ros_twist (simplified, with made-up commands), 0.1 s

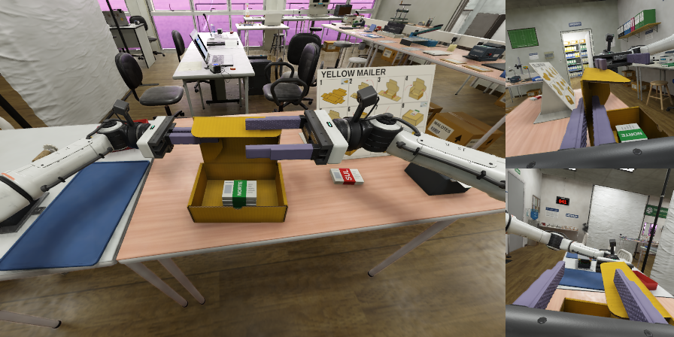R 460 3 1031, -3 100 -1, 100 3 0, 85. L 549 100 974, 0 -100 1, -100 0 1, 10. Base. Head 0 44. Camera 151 0 1240, 72 0 -70, 0 -100 0

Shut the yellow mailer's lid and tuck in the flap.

right_twist: {linear: {x: 0.000, y: 0.000, z: 0.000}, angular: {x: 0.00, y: 0.00, z: 0.00}}
right_gripper: {position: 0.085}
left_twist: {linear: {x: 0.000, y: 0.000, z: 0.000}, angular: {x: 0.00, y: 0.00, z: 0.00}}
left_gripper: {position: 0.028}
cmd_vel: {linear: {x: 0.000, y: 0.000}, angular: {z: 0.00}}
head: {pan: 0.00, tilt: 0.00}
